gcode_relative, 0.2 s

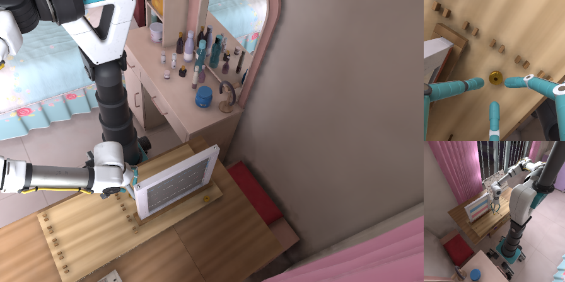R 364 -107 74, -1 15 -99, -100 -4 1, 35, tips 0 -24 199, 20 12 199, -21 12 199. Base. Camera 804 -234 1109, -38 41 -83, 56 82 15

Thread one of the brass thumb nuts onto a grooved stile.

G91 G1 X-0.3 Y-0.3 Z-2.1 A0.3 B-0.1 C0.0 S35.0
